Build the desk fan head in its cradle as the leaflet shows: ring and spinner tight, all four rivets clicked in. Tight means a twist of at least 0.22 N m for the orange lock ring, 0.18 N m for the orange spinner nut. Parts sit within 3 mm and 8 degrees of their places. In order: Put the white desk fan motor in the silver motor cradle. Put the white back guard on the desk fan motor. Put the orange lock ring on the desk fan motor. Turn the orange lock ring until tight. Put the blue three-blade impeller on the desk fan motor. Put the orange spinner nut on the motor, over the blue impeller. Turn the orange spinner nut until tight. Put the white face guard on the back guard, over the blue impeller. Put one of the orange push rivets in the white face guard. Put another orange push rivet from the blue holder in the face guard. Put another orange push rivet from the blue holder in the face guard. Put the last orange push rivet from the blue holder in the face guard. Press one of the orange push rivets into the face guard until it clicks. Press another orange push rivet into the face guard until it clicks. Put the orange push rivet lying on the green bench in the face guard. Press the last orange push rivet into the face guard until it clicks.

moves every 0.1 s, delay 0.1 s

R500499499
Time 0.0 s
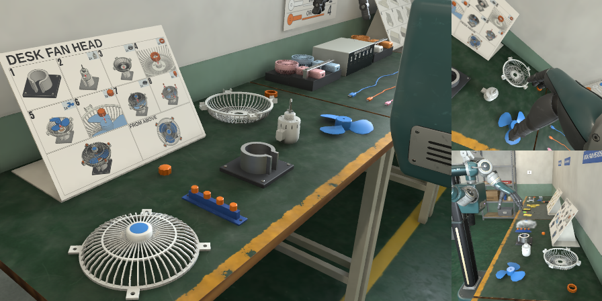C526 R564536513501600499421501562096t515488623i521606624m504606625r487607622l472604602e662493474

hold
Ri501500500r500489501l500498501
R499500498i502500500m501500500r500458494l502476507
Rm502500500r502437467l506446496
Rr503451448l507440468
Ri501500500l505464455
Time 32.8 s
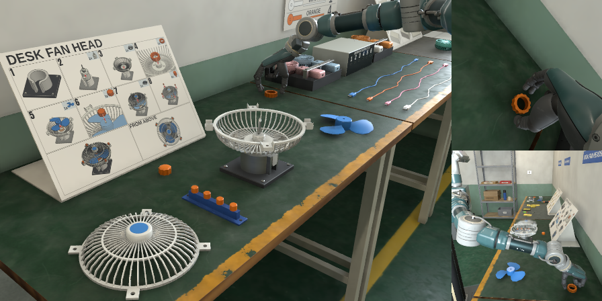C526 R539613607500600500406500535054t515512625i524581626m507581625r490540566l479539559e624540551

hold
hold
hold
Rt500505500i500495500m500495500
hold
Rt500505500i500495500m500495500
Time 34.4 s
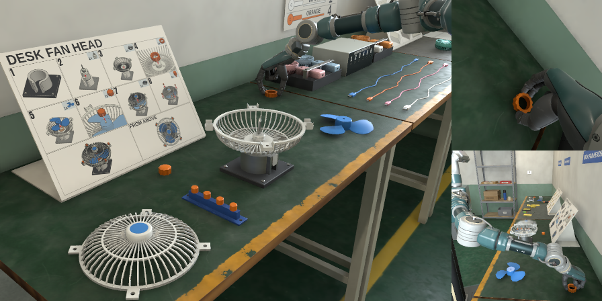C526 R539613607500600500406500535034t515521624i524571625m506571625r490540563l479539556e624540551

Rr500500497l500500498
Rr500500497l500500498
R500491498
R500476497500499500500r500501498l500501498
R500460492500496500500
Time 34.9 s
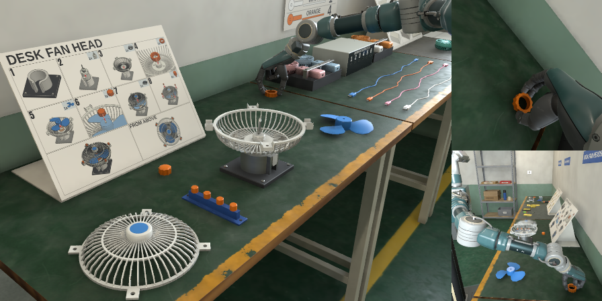C526 R539611607500600500406500535034t515521624i524571625m506570625r491540559l479539553e625539551

R499448484500491500500
R497447473500484500500r499501499l500501499
R495453461500476500500
R494464450500469500500
R493474443500465499500r500501499l500501499e499494501
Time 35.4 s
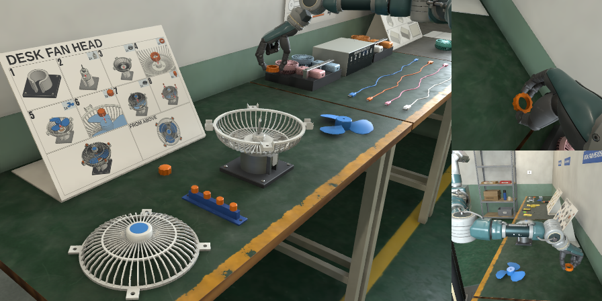C526 R537586593500600501400500506034t515521624i524571625m506570625r490541557l478541552e631533551

R492484438500462499500
R491491435499460500500
R491497435499460500500
R491497435499460499500
R492497435499460499500
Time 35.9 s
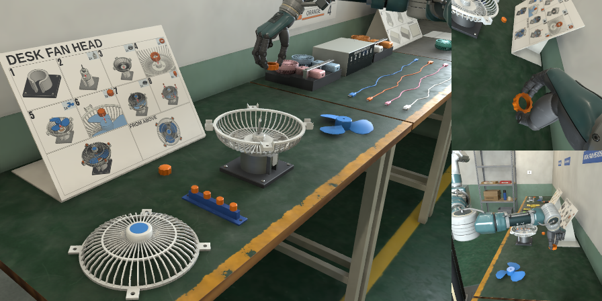C526 R532579557500600501425501434034t515521624i524571625m506570625r490542556l478542551e625534552

R492498435499460500500e468502500
R492498435499459500500
R491496435500460499500
R491497434500460499500
R492498435500460499500
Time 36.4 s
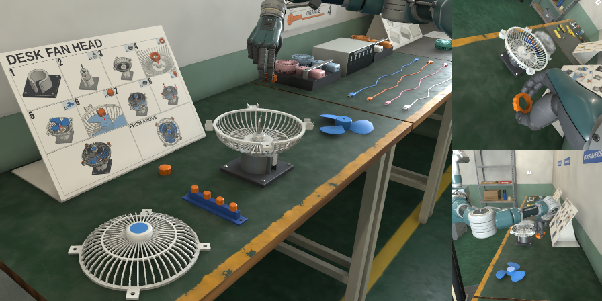C526 R527578527500600501483501401034t515521624i524571625m506570625r490542556l478542551e605535550

R492498436499460500500
R492497436499460500500e448502480
R492498436500461499500e445500474
R492499437500462500500e445500469
R494503445500467500500
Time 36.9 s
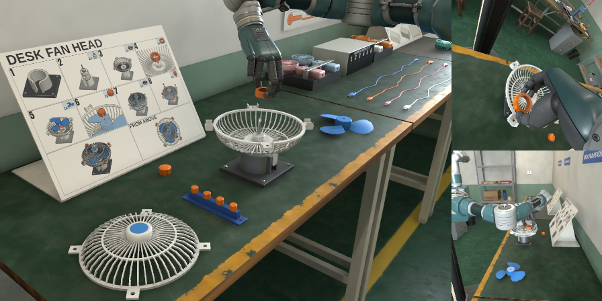C526 R521577489500600500561500420034t515521624i524571625m506570625r490542556l478542551e576536538

R496505459500475500500
R498505475500484500500
R500503489
hold
hold
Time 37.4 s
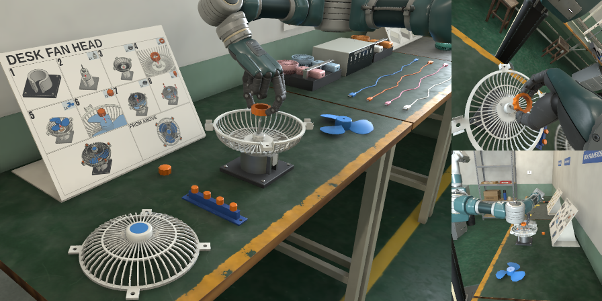C526 R520579477500600500579500439034t515521624i524571625m506570625r490542556l478542551e566538530

hold
hold
hold
R500500498
hold
R500500499
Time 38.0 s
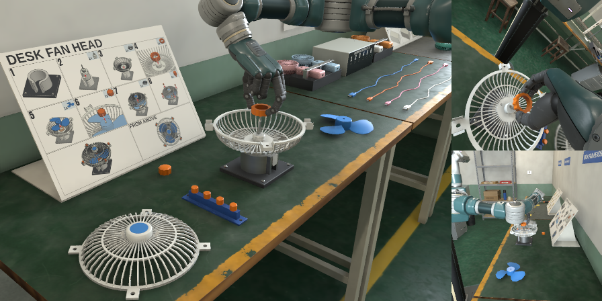C526 R519579477500600500579500439034t515521624i524571625m506570625r490542556l478542551e566538530

hold
R501500499
R501501499
R500507500500500499500
R498514500
R498518500
R500518499
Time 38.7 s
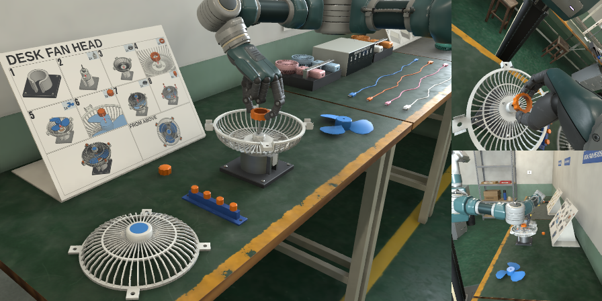C526 R519585478501600500579499439034t515521624i524571625m506570625r490542556l478542551e565541530

R501517499
R501515499e501504500
R501509499
hold
hold
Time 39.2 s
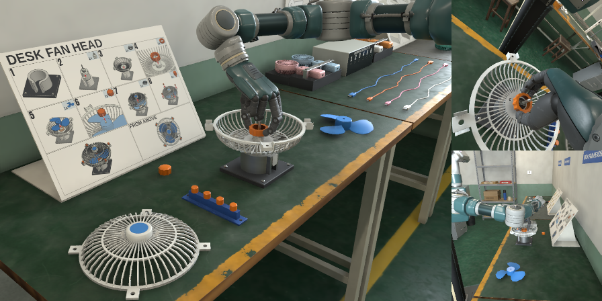C526 R519591478501600500579499439034t515521624i524571625m506570625r490542556l478542551e566543529

hold
R501501498
R501503498
R500504499
R500504499
R501504499
R501499499
